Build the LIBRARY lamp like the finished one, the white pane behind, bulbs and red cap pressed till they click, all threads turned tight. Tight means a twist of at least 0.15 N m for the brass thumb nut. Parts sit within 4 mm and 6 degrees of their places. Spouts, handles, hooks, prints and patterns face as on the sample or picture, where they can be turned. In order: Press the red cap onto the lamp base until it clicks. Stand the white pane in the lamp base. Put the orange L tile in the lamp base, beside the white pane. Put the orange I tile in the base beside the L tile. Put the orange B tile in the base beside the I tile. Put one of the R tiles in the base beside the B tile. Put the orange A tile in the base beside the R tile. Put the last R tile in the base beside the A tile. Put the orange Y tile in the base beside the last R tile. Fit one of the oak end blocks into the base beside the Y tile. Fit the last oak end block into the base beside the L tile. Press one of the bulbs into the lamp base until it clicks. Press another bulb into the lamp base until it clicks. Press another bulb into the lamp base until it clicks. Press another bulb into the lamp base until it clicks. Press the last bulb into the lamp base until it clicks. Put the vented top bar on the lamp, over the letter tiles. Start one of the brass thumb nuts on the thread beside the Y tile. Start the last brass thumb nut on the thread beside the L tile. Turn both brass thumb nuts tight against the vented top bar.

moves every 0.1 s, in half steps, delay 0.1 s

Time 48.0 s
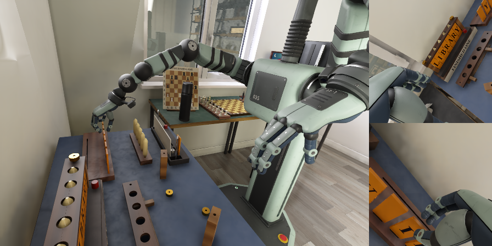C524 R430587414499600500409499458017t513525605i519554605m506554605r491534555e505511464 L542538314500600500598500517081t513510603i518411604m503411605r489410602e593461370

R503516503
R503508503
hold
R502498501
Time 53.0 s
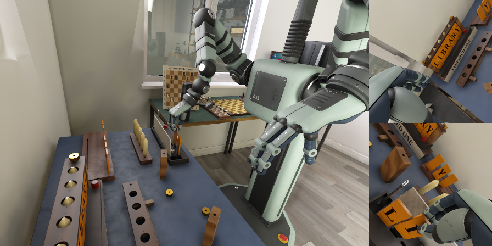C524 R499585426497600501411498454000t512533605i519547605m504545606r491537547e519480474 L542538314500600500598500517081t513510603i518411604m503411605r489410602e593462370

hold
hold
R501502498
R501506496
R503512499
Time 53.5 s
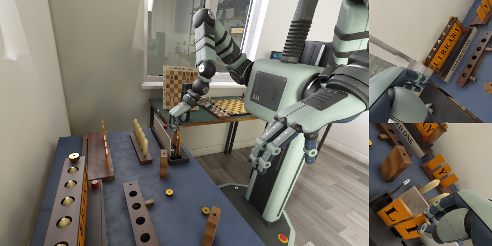C524 R499585426497600501411498454000t512533605i519547605m504545606r491537547e519481474 L542538314500600500598500517081t513510603i518411604m503411605r489410602e593462370

R502516501502500501500
R501518503
R501516503
hold
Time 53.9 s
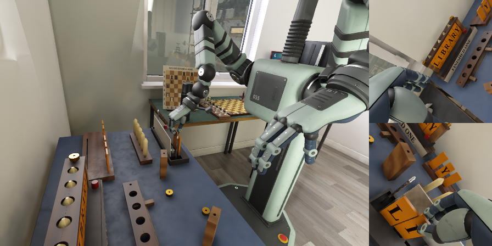C524 R499588425497600501411498454000t512533605i519547605m504545606r491537547e517483471 L542538314500600500598500517081t513510603i518411604m503411605r489410602e593462370

hold
R502498501
hold
Rt500512495i500495498m500493496
Rt500504499i500498500m500498499
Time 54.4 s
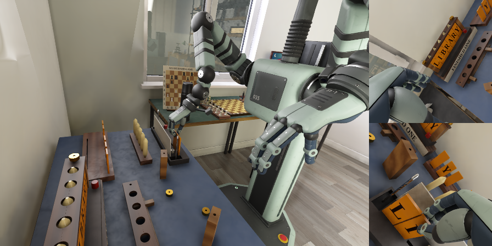C524 R499590425497600501411498454000t512533605i519547605m504545606r491537547e517484470 L542538314500600500598500517081t513510603i518411604m503411605r489410602e593462370

Rt500499500i500501500m500501500
hold
Ri499501500m500501500
Rt500499500i500501500m500501500
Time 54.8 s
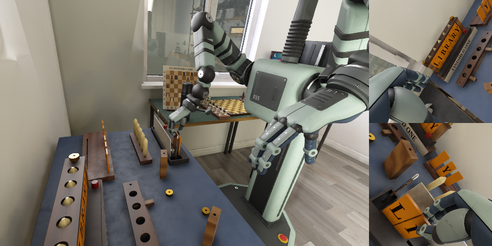C524 R499590425497600501411498454003t512532605i519548605m504547606r491537547e517484470 L542538314500600500598500517081t513510603i518411604m503411605r489410602e593462370

Rt500497500i500503500m500503500
Rt500492499i500507500m500507499r500499502
Rt500494499r500498505
Ri501504500r500498505
Ri501500500m501501500r500499505
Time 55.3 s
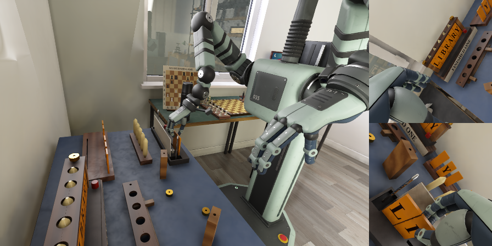C524 R499590425497600501411498454016t512525604i519555605m504554605r491535550e517484470 L542538314500600500598500517081t513510603i518411604m503411605r489410602e593462370

R501486503r500499504
R497470501
R478460501
R456460500r500500501
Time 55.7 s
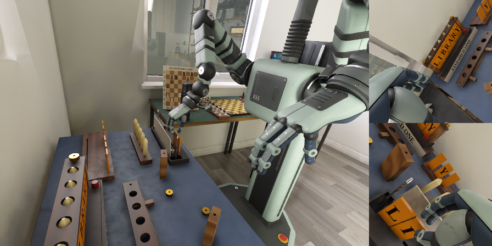C524 R498586425497600501411498454017t512525604i520554605m505554605r492534555e518481472 L542538314500600500598500517081t513510603i518411604m503411605r489410602e593462370

R426470500498500499500
R405480500498502499500
R396488501
R394492500500502500500
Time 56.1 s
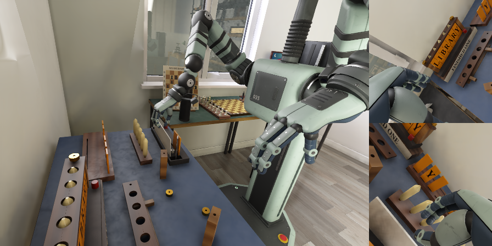C524 R481580425497600501411498455017t512525604i520554605m505554605r491534555e517481481 L542538314500600500598500517081t513510603i518411604m503411605r489410602e593462370

R394492500
R396492501500502500500
R397494499498502499500
R397496499498502499500
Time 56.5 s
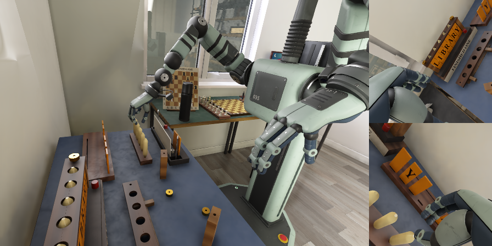C524 R458579425498600501410499456017t512525604i520554605m505554605r491534555e513487482 L542538314500600500598500517081t513510603i518411604m503411605r489410602e593462370

R396498501
R396498501500502500500
R401502500
R411508500499502502500
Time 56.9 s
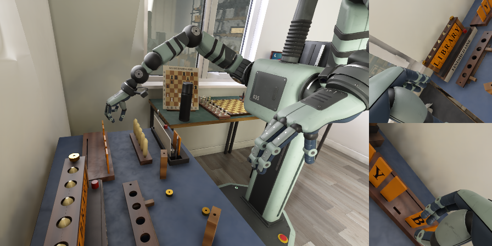C524 R436579424500600501410500457017t512525604i520554605m505554605r491534555e508496477 L542538314500600500598500517081t513510603i518411604m503411605r489410602e593462370

R441516501
R472520501
R491512501
R499502502
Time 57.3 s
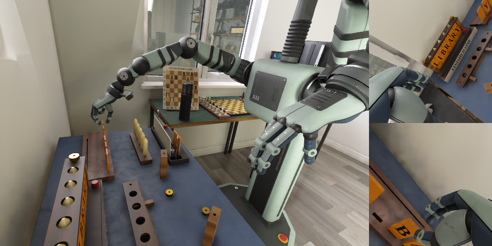C524 R425582424500600500409500458017t512525604i520554605m505554605r491534555e504508470 L542538314500600500598500517081t513510603i518411604m503411605r489410602e593461370

hold
hold
R502510501
R502520501
R502524501
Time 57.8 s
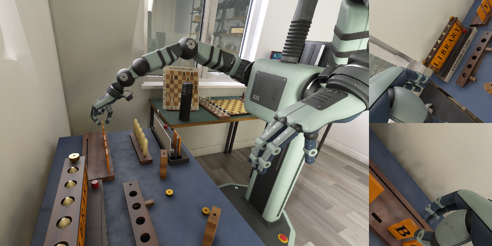C524 R425584424499600500409499458017t512525604i520554605m505554605r491534555e504509470 L542538314500600500598500517081t513510603i518411604m503411605r489410602e593461370

R502524501
R502522501
R502516501
hold
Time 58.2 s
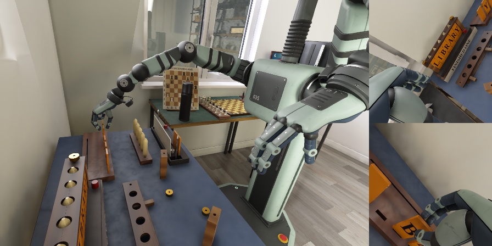C524 R425589424499600500409499458017t512525604i520554605m505554605r491534555e503512469 L542538314500600500598500517081t513510603i518411604m503411605r489410602e593461370

hold
hold
hold
Ri500499500m500498500
Rt500504500i500496500m500495500
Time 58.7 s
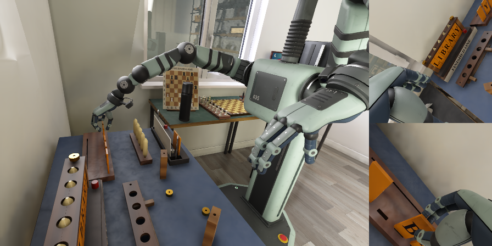C524 R424590424499600500409499458017t512525604i520554605m505554605r491534555e503513469 L542538314500600500598500517081t513510603i518411604m503411605r489410602e593461370

Ri500496500m500495500
Ri500495500m500495500
Rt500503500i500495500m500495500
Rt500503500i500495500m500495500
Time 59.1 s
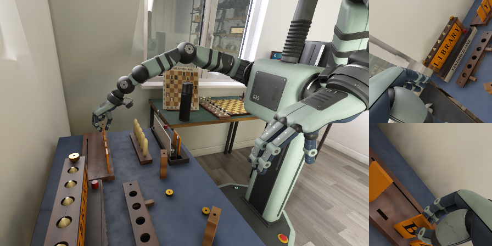C524 R424590424499600500409499458008t512528604i520549605m505548605r491534555e503513469 L542538314500600500598500517081t513510603i518411604m503411605r489410602e593461370

Rt500503500i500495500m500495500
Rt500504500i500495500m500496500
Rt501504499i499498499m500498499
Rt501511496i498497498m499496497r500500498
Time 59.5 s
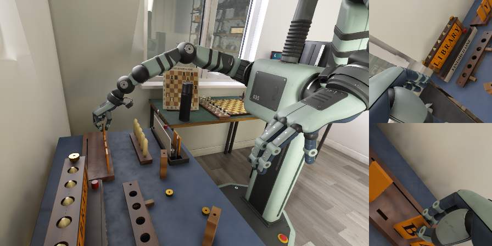C524 R424590424499600500409499458002t512529605i520544606m506544606r491534555e503513469 L542538314500600500598500517081t513510603i518411604m503411605r489410602e593461370

Rt502516494i498495497m499494496
R501488503t502514494m499493496r500500497
R503476503t502514495i499492497m499492496
R503472503r500500498
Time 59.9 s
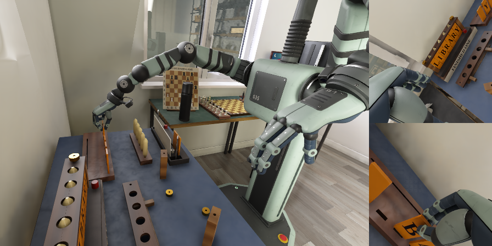C524 R424589424499600500409499458000t513532604i519545605m505544605r492534553e503513469 L542538314500600500598500517081t513510603i518411604m503411605r489410602e593461370

R504476501r500500498
R502484501
Rr500500498
hold
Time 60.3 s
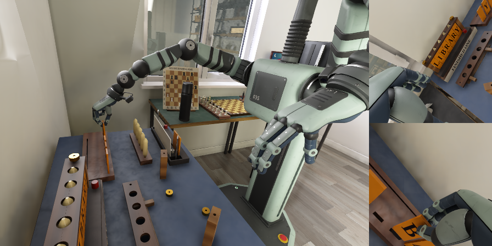C524 R425585424499600500409499458000t512531604i520544605m504544605r492534551e504510470 L542538314500600500598500517081t513510603i518411604m503411605r489410602e593461370

Rr500501498
R504494501
R506480502
R511460504t501514494r500501498
R533440507e511450529
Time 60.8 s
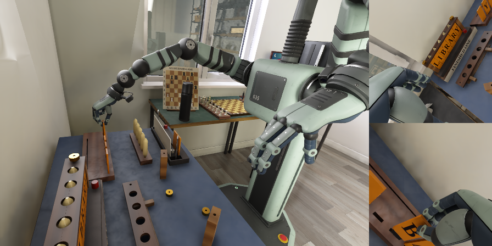C524 R425583424499600500409499458000t512531604i520544605m504544605r491535549e504508470 L542538314500600500598500517081t513510603i518411604m503411605r489410602e593461370

R558430509497500501500e521428545
R580432512e529420550
R592442516
R598454516500500500500
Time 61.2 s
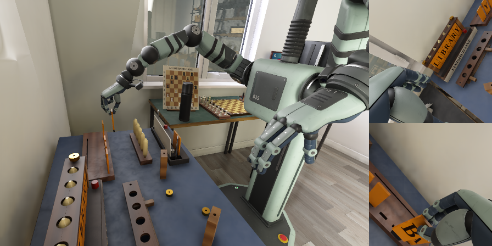C524 R436570426498600499409498458000t512531604i520544605m504544605r491535547e509493479 L542538314500600500598500517081t513510603i518411604m503411605r489410602e593461370

R602462516500500500500
R606468517
R608472518500500500500
R610482518
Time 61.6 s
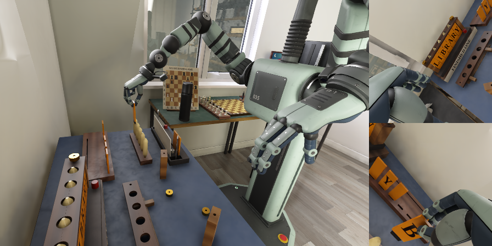C524 R454562429497600499409497458000t512531604i520544605m504544605r491535547e518480490 L542538314500600500598500517081t513510603i518411604m503411605r489410602e593461370

R608492518500498500500
R607512515e527480520
R601532513500500500500e514490503
R585558512
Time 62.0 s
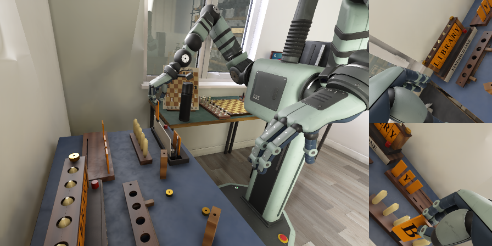C524 R480560433496600499410496457000t512531604i520544605m504544605r491535547e527473496 L542538314500600500598500517081t513510603i518411604m503411605r489410602e593461369

R565576507
R542584501500500500500
R522580499
R509562499
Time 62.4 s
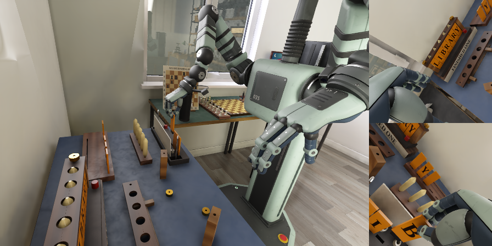C524 R494575434495600499410495458000t512531604i520544605m504544605r491535547e523475489 L542538314500600500598500517081t513510603i518411604m503411605r489410602e593462369

R504538501
R504516501
hold
hold
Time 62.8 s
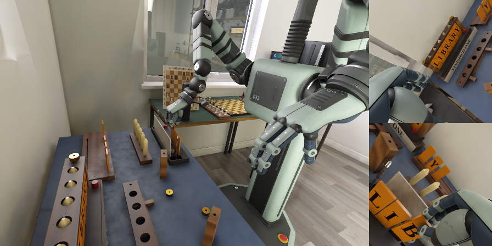C524 R495585434496600499410495458000t512531604i520544605m504544605r491535547e518481483 L542538314500600500598500517081t513510603i518411604m503411605r489410602e593462370

hold
R500502500499500504500
R501502498497502508500
R503502499
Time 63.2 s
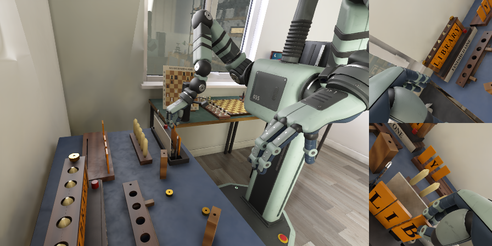C524 R495585434494600498410494457000t512531603i520544605m504544605r491535547e518481482 L542538314500600500598500517081t513510603i518411604m503411605r489410602e593462370

hold
hold
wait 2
R501500503
R501504503499502502500
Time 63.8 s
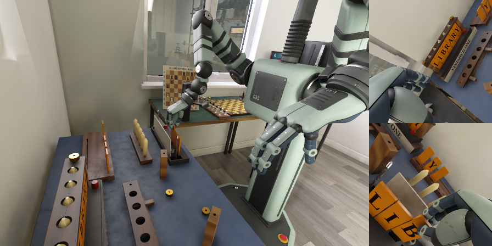C524 R495586433492600498409492458000t512531603i520544605m504544605r491535547e517481480 L542538314500600500598500517081t513510603i518411604m503411605r489410602e593462370

R501510503
R501516503
R502518501
R502516501t500514496i498492497m500492496r500501500
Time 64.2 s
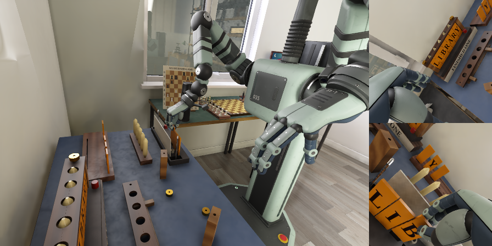C524 R495587434491600498409491459000t512531603i520544605m504544605r491535547e516483478 L542538314500600500598500517081t513510603i518411604m503411605r489410602e593462370

R502508501
hold
hold
hold
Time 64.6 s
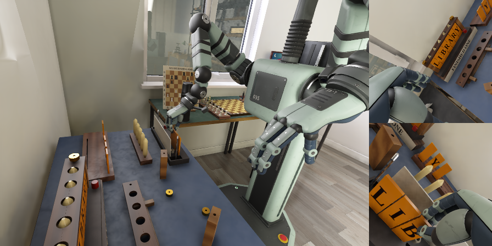C524 R495590434491600497409491459000t511531604i520544605m504544605r491536547e515484477 L542538314500600500598500517081t513510603i518411604m503411605r489410602e593462370

Rt501507497i499496498m500496498
Rt500500499i500499500m500499500
Rt500499500i500501500m500501500
hold
Rt500499500i500501500m500501500
Ri500502500m500502500
Rt500496500i500505500m500505500
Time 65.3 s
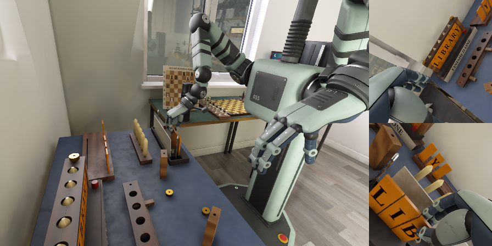C524 R495590434491600497409491459004t511529604i520545605m505545606r491536547e515484477 L542538314500600500598500517081t513510603i518411604m503411605r489410602e593462370

Rt501494500i500508500m500508500r500499504
Rt501496500
Rt501499500r500499504
Rr500499504
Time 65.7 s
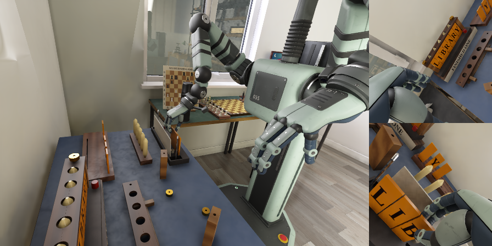C524 R495590434491600497409491459016t512524604i520552605m505553606r492535550e515484477 L542538314500600500598500517081t513510603i518411604m503411605r489410602e593462370

Rm501500499r500499504
R501492503i499500500
R501480503r500499502
R494468494
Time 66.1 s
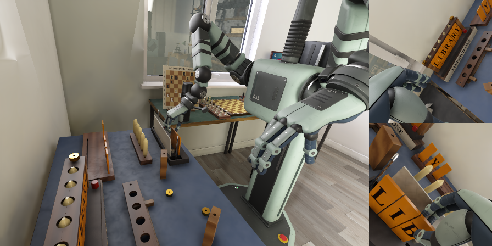C524 R495590434491600497409491459016t513525604i520554605m505553605r492534554e515484477 L542538314500600500598500517081t513510603i518411604m503411605r489410602e593462370

R482460479
R463462460501500498500e507490504
R441474442e495506490
R431484430501498496500
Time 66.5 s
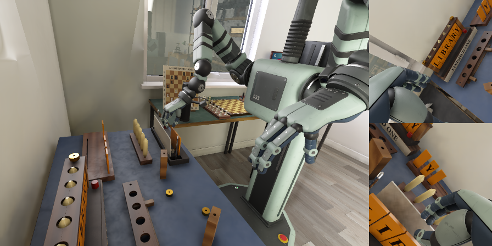C524 R491582429492600498409492459016t513525604i520554605m506553605r492533555e518480480 L542538314500600500598500517081t513510603i518411604m503411605r489410602e593461370

R428490427
R428490427501500498500
R430492428501500498500
R430492426501500498500
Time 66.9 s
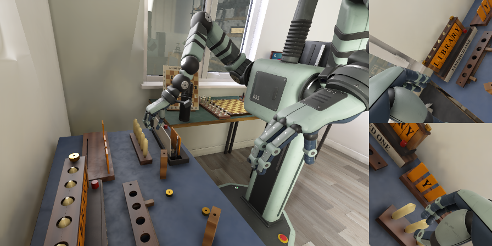C524 R477580416494600499409494459016t513525604i520554605m506553605r492533555e516484472 L542539314500600500598500517081t513510603i518411604m503411605r489410602e593461370

R428494427501500498500
R426496426499500497500
R425498428499500497500
R428500431501500498500
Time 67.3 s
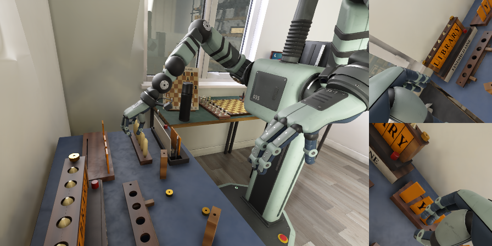C524 R462579399497600500409497458016t513525604i520554605m506553605r492533555e514493459 L542538314500600500598500517081t513510603i518411604m503411605r489410602e593461370

R433504437
R448508449
R470516471499500502500
R489516490
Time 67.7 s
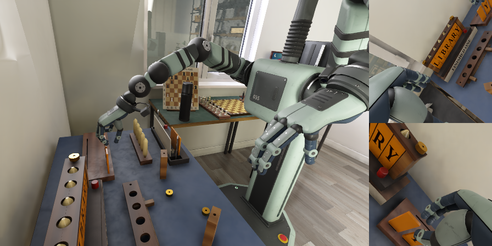C524 R447580384500600500409500458016t513525604i520554605m506553605r492533555e515510444 L542538314500600500598500517081t513510603i518411604m503411605r489410602e593461370

R497508501
hold
hold
hold
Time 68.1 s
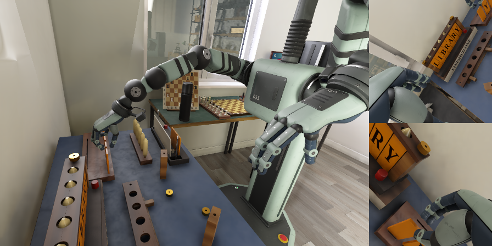C524 R445583382499600500409499458016t513525604i520554605m506553605r492533555e516514441 L542538314500600500598500517081t513510603i518411604m503411605r489410602e593461370

R501498503
R501500503
R501508503
R501518504498500499500
R501524504
R501524503
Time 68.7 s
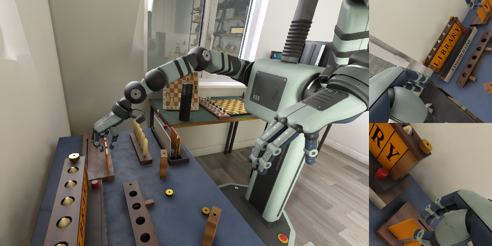C524 R445584381499600500409499458016t513525604i520554605m506553605r492533555e515516441 L542538314500600500598500517081t513510603i518411604m503411605r489410602e593461370

R503520503
R503516503
hold
R501502503
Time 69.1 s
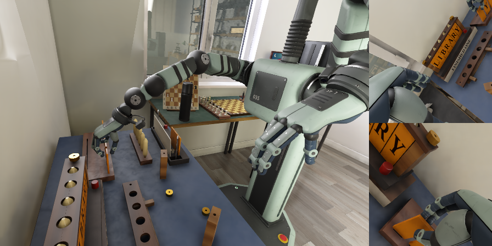C524 R445590382499600499409499458016t513525604i520554605m506553605r492533555e515519441 L542538314500600500598500517081t513510603i518411604m503411605r489410602e593461370

hold
hold
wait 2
R503498505
hold
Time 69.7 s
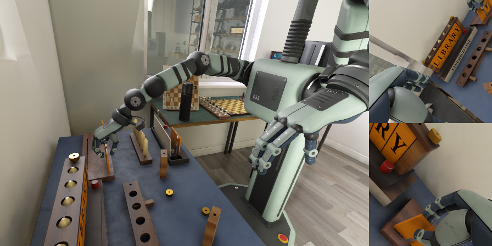C524 R444590381499600499409499458016t513525604i520554605m506553605r492533555e515520440 L542538314500600500598500517081t513510603i518411604m503411605r489410602e593461370

R503496505
hold
R503498503
hold
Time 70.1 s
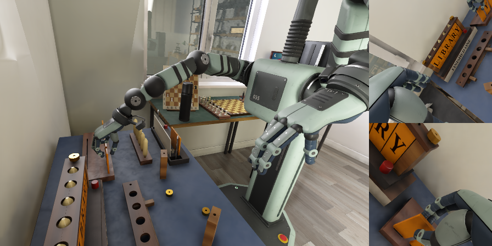C524 R445590382499600499409499458016t513525604i520554605m506553605r492533555e515519441 L542538314500600500598500517081t513510603i518411604m503411605r489410602e593461370

Rt500503500i500497500m500498500
Rt500505500i500495500m500496500
Ri500495500
Rt500505500i500494500m500496500
Rt500504500i500494500m500496500
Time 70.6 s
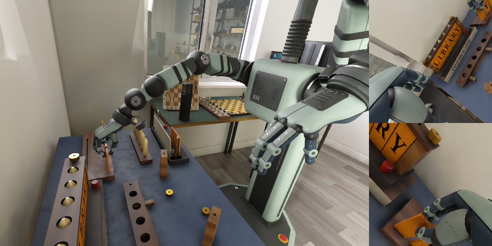C524 R445590382499600499409499458009t513529604i520550606m506550605r492533555e515519441 L542538314500600500598500517081t513510603i518411604m503411605r489410602e593461370

Rt500504500i500494500m500496500
Rt500501500i500498499m500495500
Rt500500499i500499499m500495500
Rt500505498i499495498m500499499
